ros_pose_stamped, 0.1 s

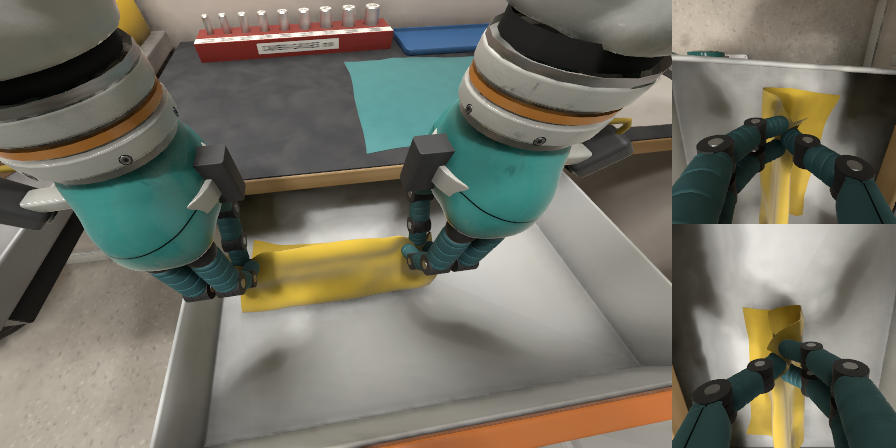R 273 -112 820, 4 -1 -100, -100 0 -4, 0, tips 0 -6 146, 12 4 147, -12 4 147. L 279 75 820, 3 0 -100, 100 1 3, 0, tips 0 6 146, 12 -4 147, -12 -6 147. Base. Head -8 57. Camera 177 -10 1028, 53 -8 -84, -14 -99 0
right_pose: {position: {x: 0.2732, y: -0.1122, z: 0.8204}, orientation: {x: -0.705, y: 0.709, z: -0.016, w: 0.010}}
right_gripper: {position: 0.0000}
right_thumb: {thumb_x: 0.0000, thumb_y: -0.0058, thumb_z: 0.1457}
right_index: {index_x: 0.0115, index_y: 0.0038, index_z: 0.1469}
right_middle: {middle_x: -0.0115, middle_y: 0.0036, middle_z: 0.1468}
left_pose: {position: {x: 0.2790, y: 0.0749, z: 0.8205}, orientation: {x: 0.703, y: 0.711, z: 0.009, w: 0.012}}
left_gripper: {position: 0.0000}
left_thumb: {thumb_x: 0.0000, thumb_y: 0.0058, thumb_z: 0.1462}
left_index: {index_x: 0.0115, index_y: -0.0044, index_z: 0.1466}
left_middle: {middle_x: -0.0115, middle_y: -0.0058, middle_z: 0.1474}
base: {forward: 0.0000, left: 0.0000, turn_left: 0.000}
head: {pan: -0.140, tilt: 1.000}

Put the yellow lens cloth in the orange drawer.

right_pose: {position: {x: 0.2742, y: -0.1123, z: 0.8394}, orientation: {x: -0.705, y: 0.709, z: -0.013, w: 0.008}}
right_thumb: {thumb_x: 0.0000, thumb_y: 0.0276, thumb_z: 0.1217}
right_index: {index_x: 0.0115, index_y: -0.0234, index_z: 0.1301}
right_middle: {middle_x: -0.0115, middle_y: -0.0236, middle_z: 0.1299}
left_pose: {position: {x: 0.2790, y: 0.0749, z: 0.8395}, orientation: {x: 0.703, y: 0.711, z: 0.007, w: 0.008}}
left_thumb: {thumb_x: 0.0000, thumb_y: -0.0291, thumb_z: 0.1213}
left_index: {index_x: 0.0115, index_y: 0.0212, index_z: 0.1311}
left_middle: {middle_x: -0.0115, middle_y: 0.0235, middle_z: 0.1308}
base: {forward: -0.0001, left: 0.0000, turn_left: 0.000}
